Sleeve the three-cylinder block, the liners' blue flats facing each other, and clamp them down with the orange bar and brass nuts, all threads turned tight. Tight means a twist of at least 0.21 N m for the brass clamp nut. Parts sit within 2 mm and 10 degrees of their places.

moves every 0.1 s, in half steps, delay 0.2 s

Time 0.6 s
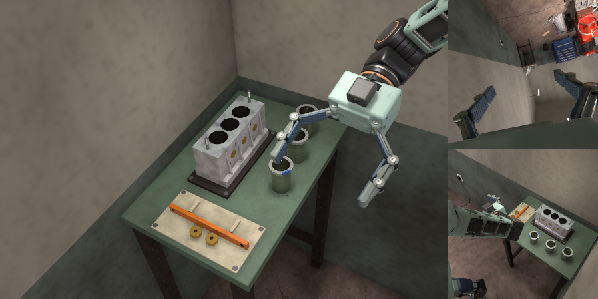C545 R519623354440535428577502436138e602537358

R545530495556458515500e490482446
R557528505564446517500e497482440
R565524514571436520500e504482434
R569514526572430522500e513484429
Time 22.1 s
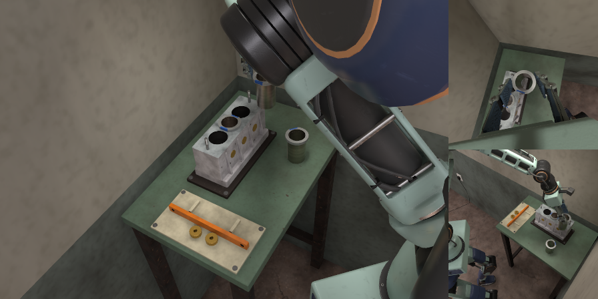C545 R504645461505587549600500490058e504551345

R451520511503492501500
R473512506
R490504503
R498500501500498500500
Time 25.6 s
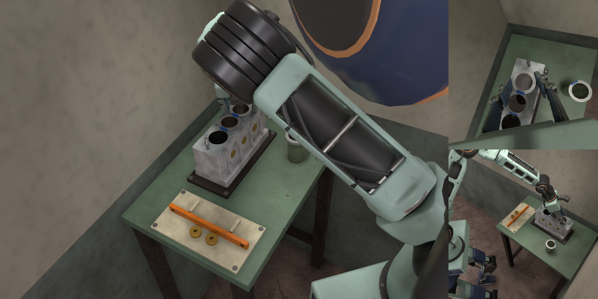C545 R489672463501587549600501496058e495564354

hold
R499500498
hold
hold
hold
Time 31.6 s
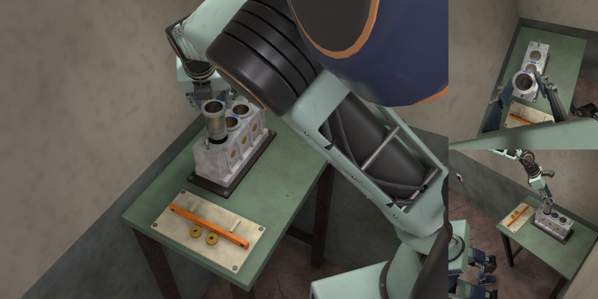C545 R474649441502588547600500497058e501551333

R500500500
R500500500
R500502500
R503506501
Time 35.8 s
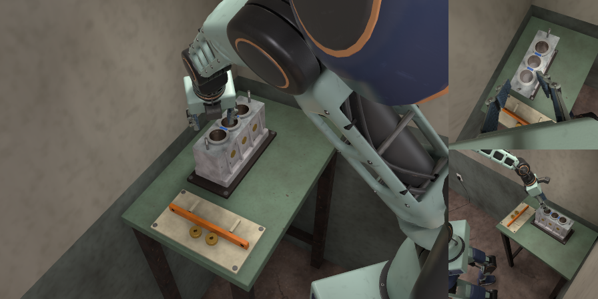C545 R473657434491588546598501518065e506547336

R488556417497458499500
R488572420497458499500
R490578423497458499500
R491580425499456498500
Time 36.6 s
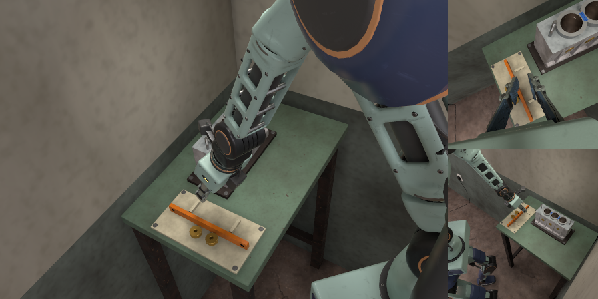C545 R468683400468589531568498574026e521542349

R495524475498486501500
R499510489
R501504497
hold
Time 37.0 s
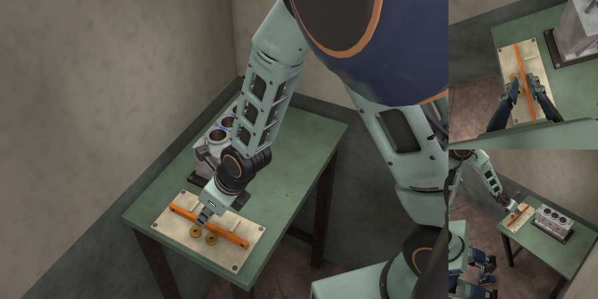C545 R467692393463590525555499583026e520547360

hold
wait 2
R499508503
R499518503499500498500
R501524502
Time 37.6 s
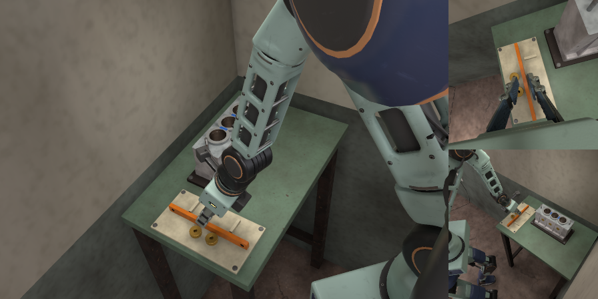C545 R467692393463590525556500583026e520547360

R500522500
R500518500
R500516500
hold
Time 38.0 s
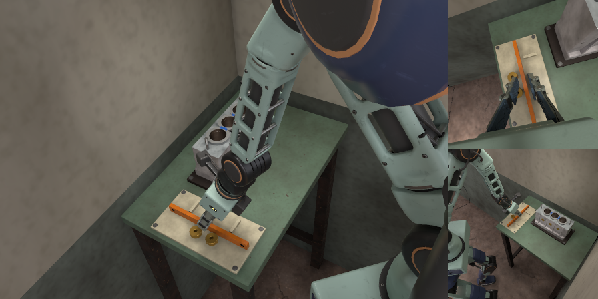C545 R467696393464590524556500583026e518550363

hold
hold
R502500499500500500474
hold
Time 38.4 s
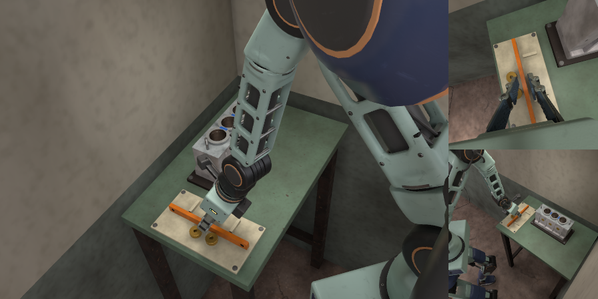C545 R467698393464590524556500583026e517552365

R500500500
hold
hold
hold
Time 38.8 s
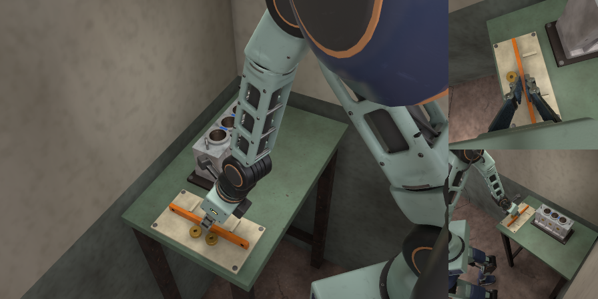C545 R467698393464590524556500583010e517552365

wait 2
R500496500
R500492500498500501500
R501484502495500503500
R503480505490500506500
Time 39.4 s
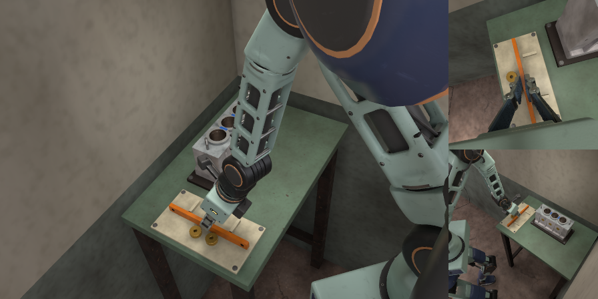C545 R467698393464590524556500583009e517552364

R506482510482500512500
R510486513476500515500
R511492517473500517500
R509496516471500518500
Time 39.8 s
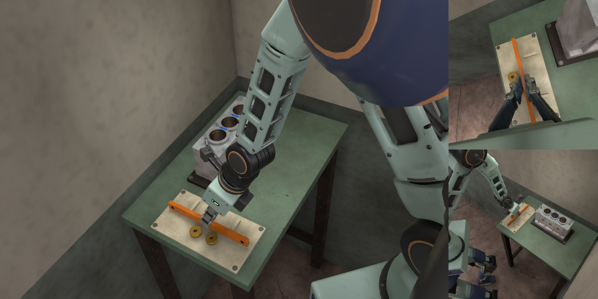C545 R468696394461590517555509583009e527551371

R510498517470500521500
R510500517470500524500
R511502517468500525500
R510504517470502524500
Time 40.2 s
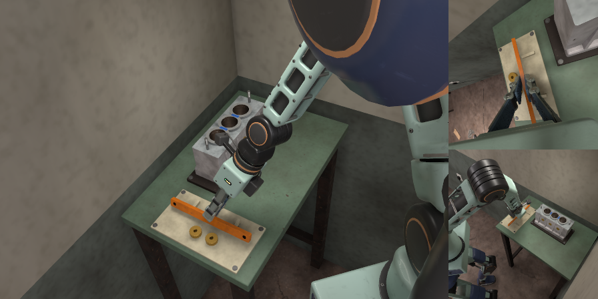C545 R470695397450586498553533578009e554561391

R509502516475502521500
R507500508485500515500
R504500503491500509500
hold
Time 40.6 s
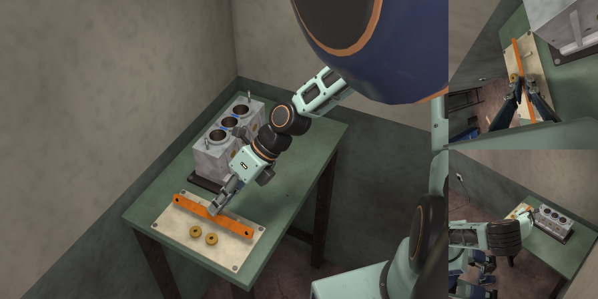C545 R473696401436575480546557568009e580584403

hold
hold
hold
hold
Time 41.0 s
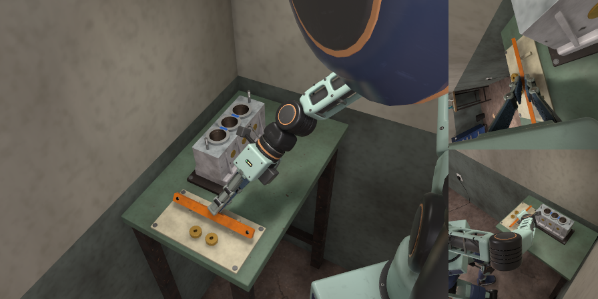C545 R473696401434571477543561566009e585589404

R500500500
R500502500
R500504500
R500504500
hold
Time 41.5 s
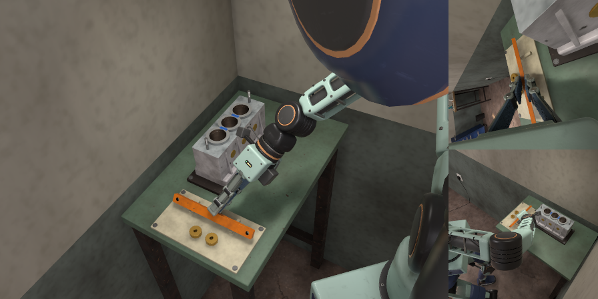C545 R473697401434571478543561566009e585590404

R502502499
R502502499
R500498500
hold
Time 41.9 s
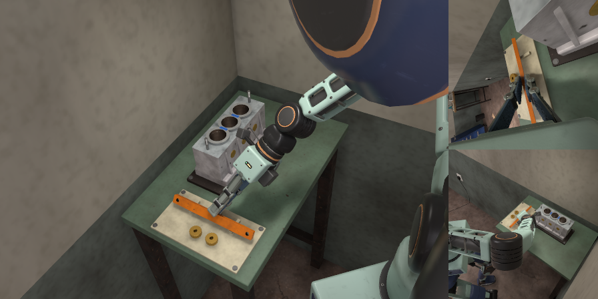C545 R473698401434571478543561566009e585590404

hold
hold
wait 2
R502498499500500500510
R502500499
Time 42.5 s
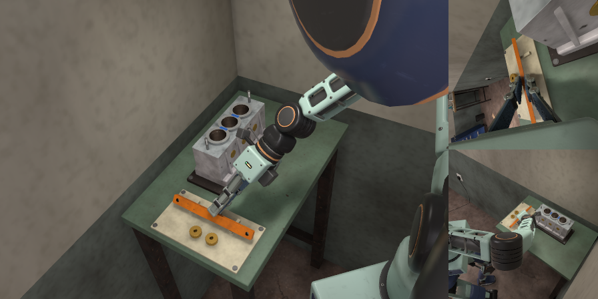C545 R473698401434571478543561566009e585590404

hold
hold
R500500500500500500509
hold
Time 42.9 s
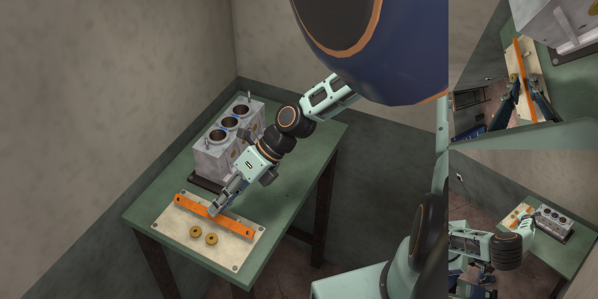C545 R473698401434571478543561566020e585590404

R500500500500500500512
hold
R500498500498500501511
R501498502
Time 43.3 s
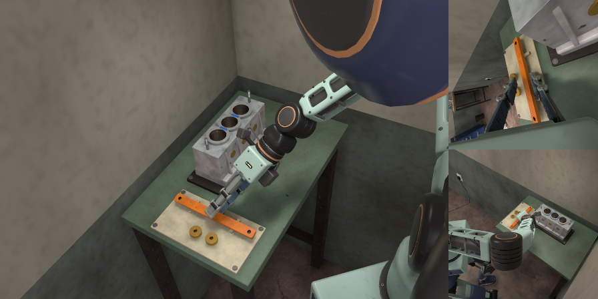C545 R473698401434571478544561566038e585590404

R502496503500500500500
hold
hold
hold
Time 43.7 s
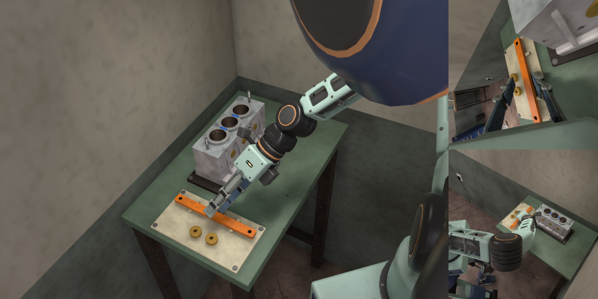C545 R473697401433571477543562566046e585590404

R500500500503500498500
R497500499506500494500
R496498500512500489500
R496498500517498481500
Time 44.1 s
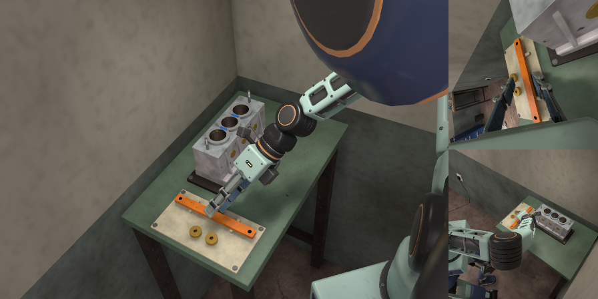C545 R473697401434572479544560567046e585589404

R495498498522498478500
R492498498526498477500
R493496499526498477500
R493496499526498477500
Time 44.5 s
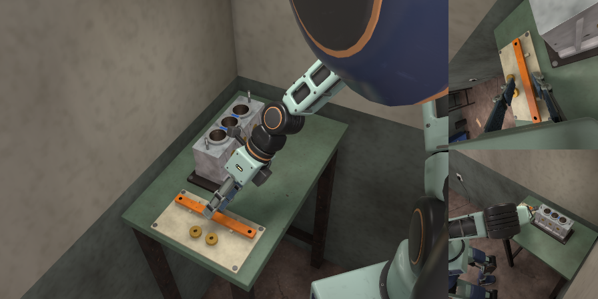C545 R472697401445583489550544575046e570575400

R491498500528500476500
R490496499527500478500
R491496500526498481500
R496498500524498482492
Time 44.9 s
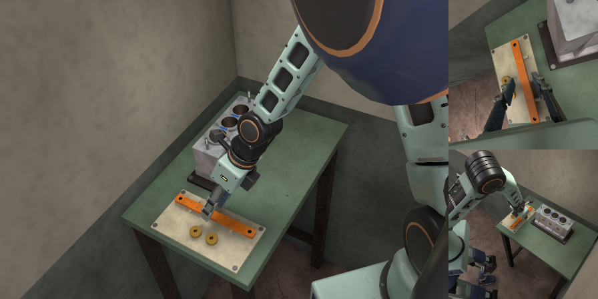C545 R470696401460591505555519581046e543557386

R495498498517498486500
R497498499510500492500
R501500502504500495500
hold
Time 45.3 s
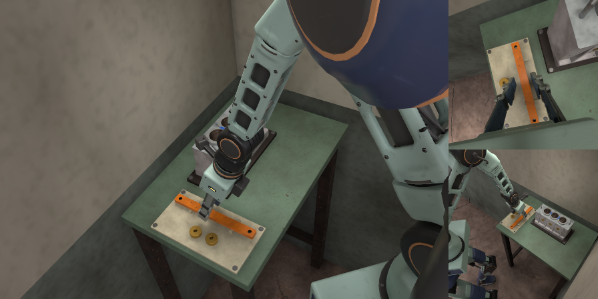C545 R468695401469593518555501584038e522551368

hold
hold
hold
hold
R501506497500502500500
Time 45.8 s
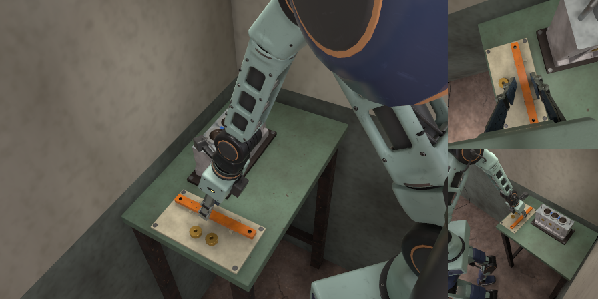C545 R469695401471594520555500584038e520550365

R502512495
R502516495
R502516499
hold
R500502500
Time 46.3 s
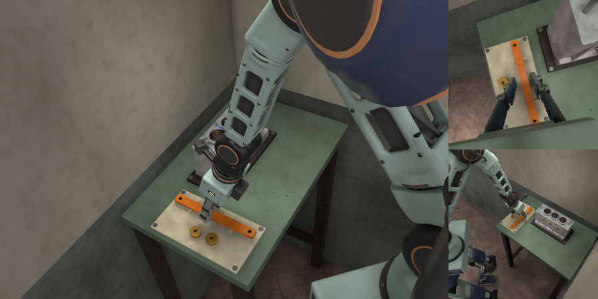C545 R469697400471594520555500583038e518551365

hold
R500500500500500500470
hold
hold
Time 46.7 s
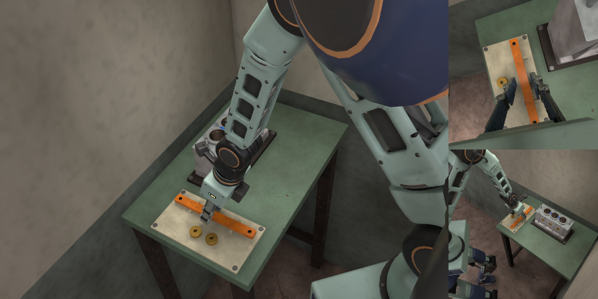C545 R469699400471594520555500583038e517552366

hold
hold
hold
hold
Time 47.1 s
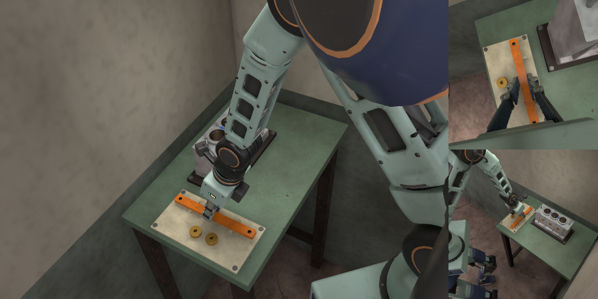C545 R469699400471594520555500583022e517552366

hold
R500494500
R500482500500504500500
R499456503501514502500
R500432504500524500500
R502408508502534499500
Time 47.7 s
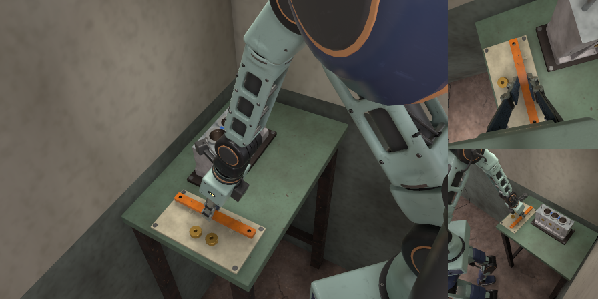C545 R469696400471594521558500582022e518551365

R503394510500542500500
R503388514501546502500
R504390523501548502500
R507392533500550500500
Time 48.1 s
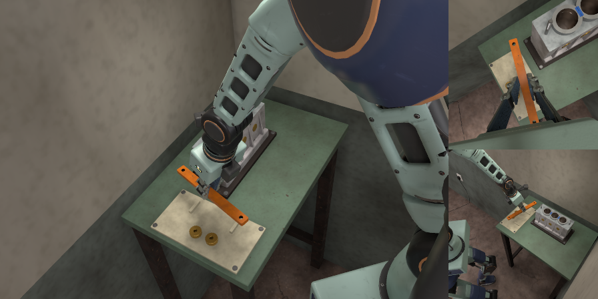C545 R470676402478594527577500563022e522541348

R510398543500550500500
R513406557503550501500
R517416568503550501500
R520436581500548500500
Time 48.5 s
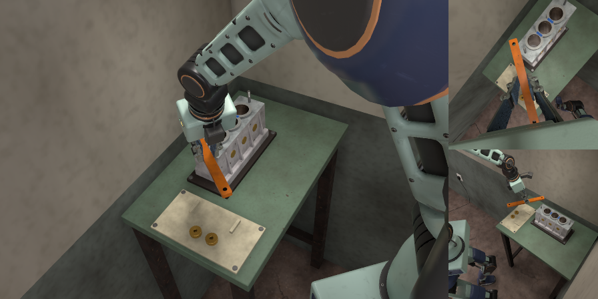C545 R471653410489594533595500531022e527536334

R521458591500546500500
R523484599502548499500
R525508598503548501500
R522534593503548501500
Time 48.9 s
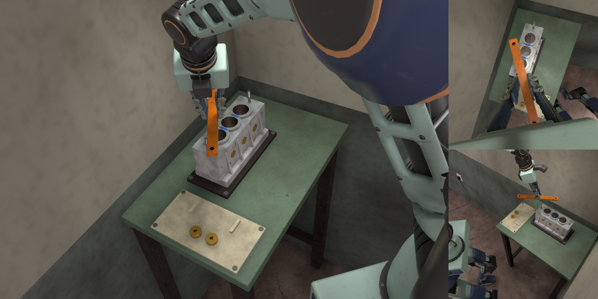C545 R476641428502594534600500494022e522539337

R522554584503546501500
R516566566503542501500
R511564549503536501500
R508546530503526501500
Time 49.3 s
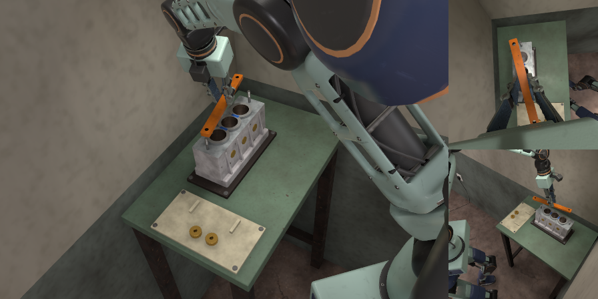C545 R481651447514594532591500459022e508550349

R504528516502514499500
R502508503500506500500
R500500500
hold
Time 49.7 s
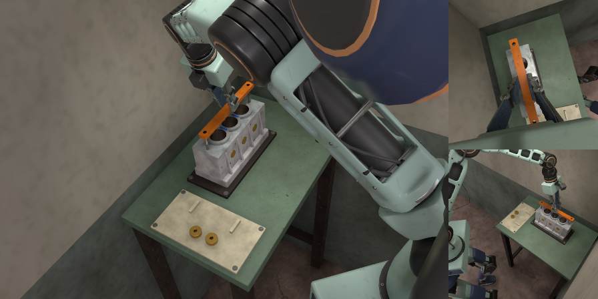C545 R482660453520593530583500444022e500560357

hold
R501500497
R499504498
R500506500
R500504500
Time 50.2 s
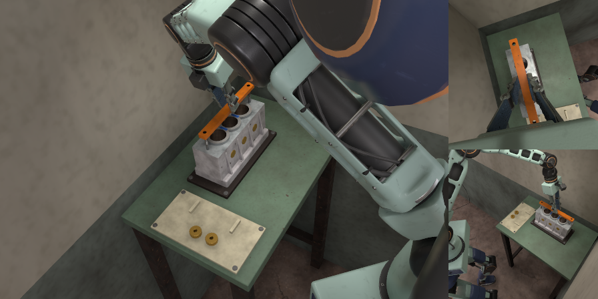C545 R482660453519594529583500444022e500561357

R500502500
R500502500
R500504500
R499504498
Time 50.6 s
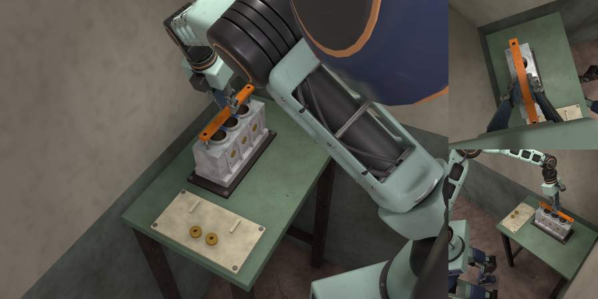C545 R482662453520594529583500444022e499561358

R499504498
R499504498
R502502499
hold
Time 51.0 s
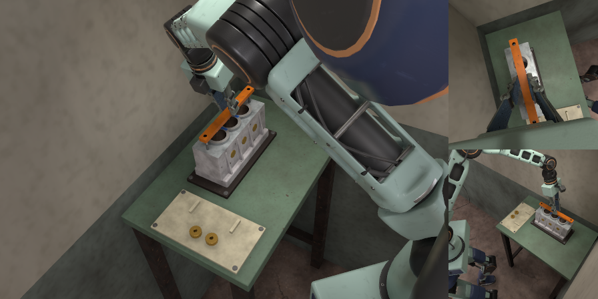C545 R482663453519594530583500444022e499562358

hold
hold
R500506500
R500514500
R500522500
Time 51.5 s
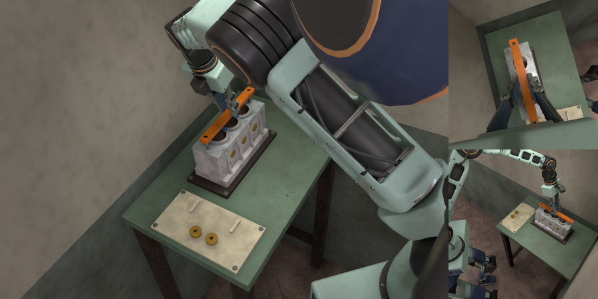C545 R482664453519594529583500444022e499562358

R499524498
R499516498
R499510498500498500510
hold
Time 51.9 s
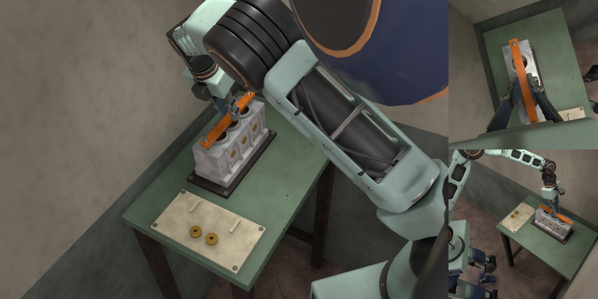C545 R482668453520594530583500444022e498564359

R502502499500500500500
hold
hold
hold
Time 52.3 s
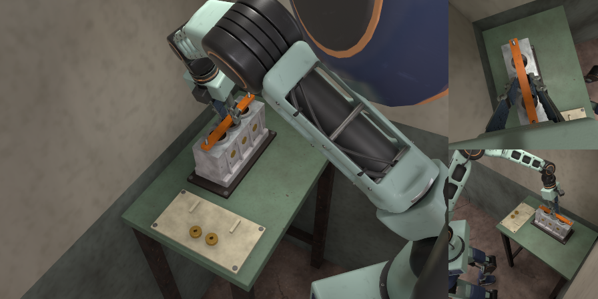C545 R482669453519593530583500445032e498564359

R499496498
R500488496500498500500
R504476486498492501500
R507466471497482502512
R508464445493468504500
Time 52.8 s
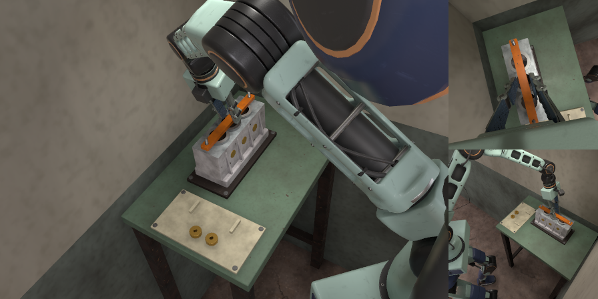C545 R482668453519593530584500445032e498563359

R509470422491456505500
R503486407489448504500
R492504399487444501500
R481522401486444499500
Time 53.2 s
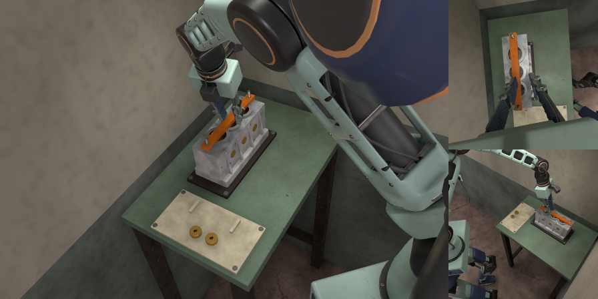C545 R484662442510595529594501465032e508551352

R475534402486444499500
R471544406486444499500
R468550413485444497500
R461558417484444495500
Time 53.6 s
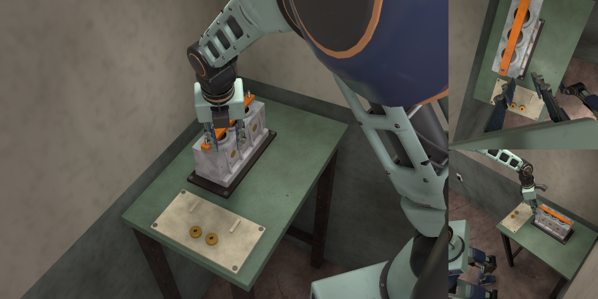C545 R480665420498598522600500507044e519543346

R456562424485444494500
R451566433487444493500
R447568442489444492500
R449568453490448494500
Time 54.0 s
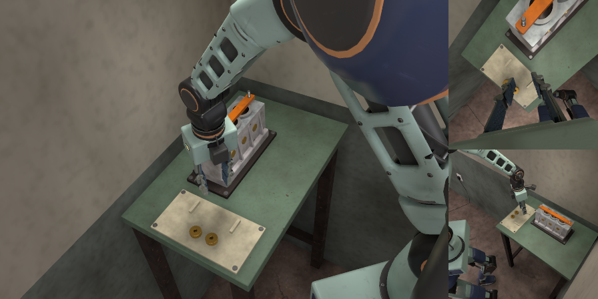C545 R472678402495599510588499548044e516545350

R452560467493456495500e451546523
R467540482495470496500
R479522491496482497500
R492510498
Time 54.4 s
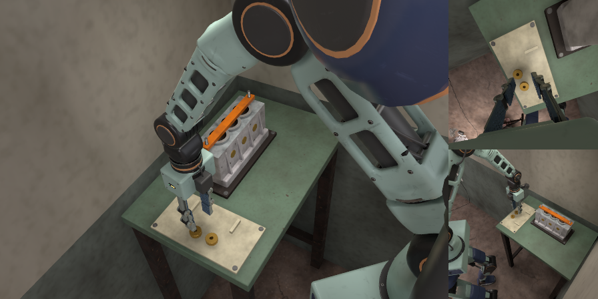C545 R461692391499600502563500578044e506554355

hold
hold
hold
R500510500
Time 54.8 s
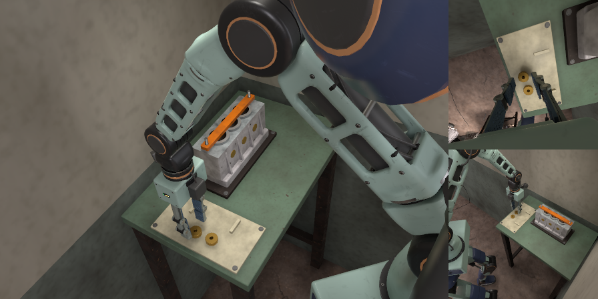C545 R458695390500600500556500583044e503557357

R498520501502500499500
R498522501
R498518501
R500512500
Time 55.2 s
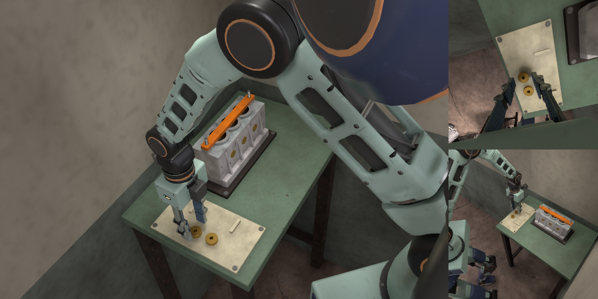C545 R458697390500600500556500583044e502559357

R500504500
hold
R500498500500500500471
R500500500
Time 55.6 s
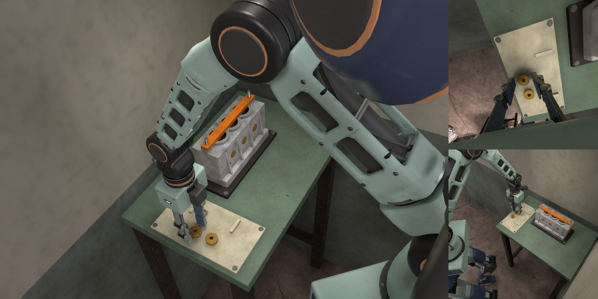C545 R458700390500600501556499583044e501560358

hold
hold
hold
hold
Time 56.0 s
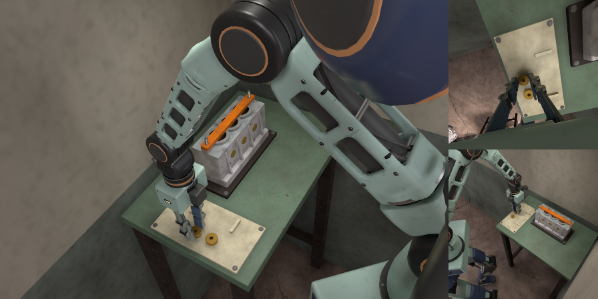C545 R458700390500600501556499583029e501560358

hold
hold
R503494501500498500500
R506486503500494500500
R515468510500482500500
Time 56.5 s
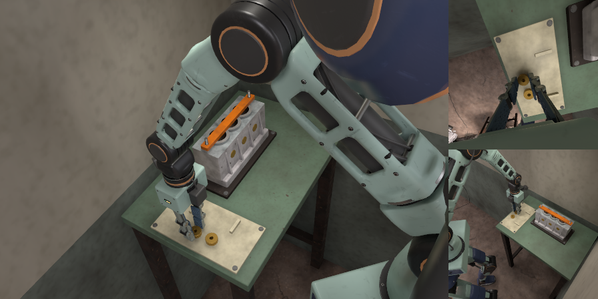C545 R458700390500600501556499583028e501560358

R528452517500468500500
R541438528500450500500
R550432541500438500500
R554432552499434498500
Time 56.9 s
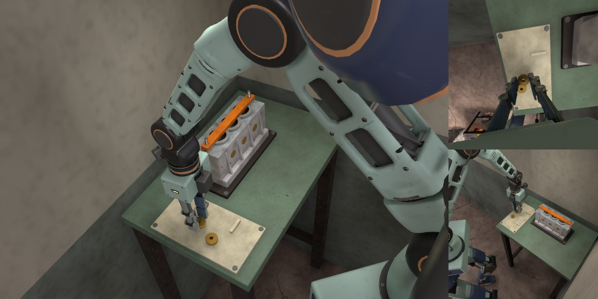C545 R462692393500600501540499592028e506556358

R554438559499432498500
R551442568499430498500
R551446575500430500500
R549452580500430500500
